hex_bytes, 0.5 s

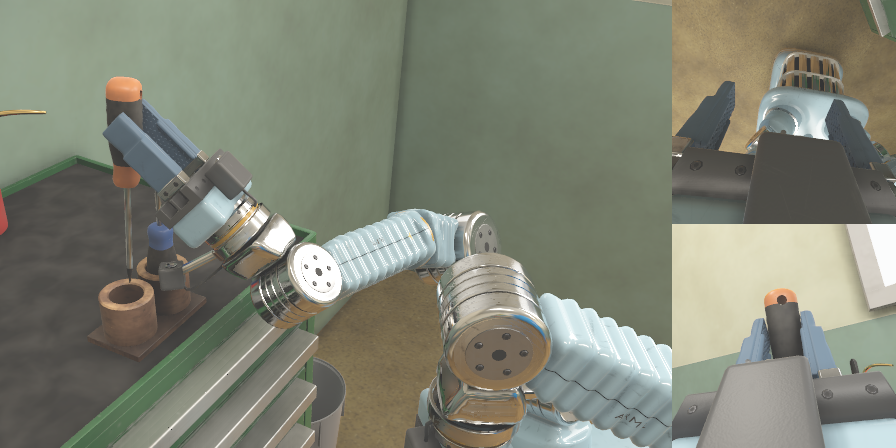R -181 263 623, -71 -68 17, 18 5 98, 34. L 119 519 385, 0 100 0, -23 0 97, 94. Camera 1476, 2 50 86, 100 -4 0

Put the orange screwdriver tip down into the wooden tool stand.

7E27EF81E8168237FEFFE7FB7FF7FD800800800000
